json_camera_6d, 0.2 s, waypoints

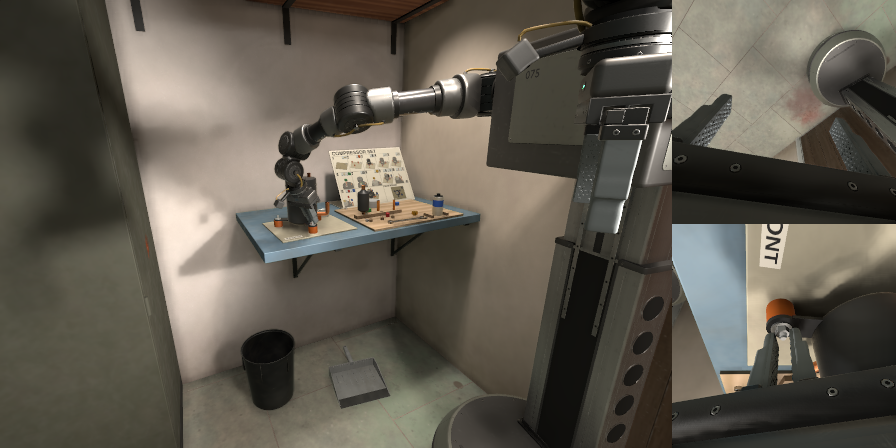R -84 -17 1124, 32 74 59, -77 -16 61, 14. L 250 -21 305, 2 96 29, 53 -26 81, 110. Base. Camera 356, -3 -96 -28
{"right": {"position": [-0.084, -0.017, 1.124], "rotation": [-0.548, 0.650, -0.527, -0.774, -0.156, 0.613], "gripper": 0.014}, "left": {"position": [0.250, -0.021, 0.305], "rotation": [-0.848, -0.134, 0.513, 0.530, -0.256, 0.809], "gripper": 0.110}, "base": [0.000, 0.000, 0.000]}

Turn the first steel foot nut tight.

{"right": {"position": [-0.086, -0.015, 1.124], "rotation": [-0.554, 0.648, -0.523, -0.769, -0.158, 0.619], "gripper": 0.029}, "left": {"position": [0.249, -0.021, 0.305], "rotation": [-0.848, -0.134, 0.513, 0.530, -0.256, 0.809], "gripper": 0.110}, "base": [0.000, 0.000, 0.000]}
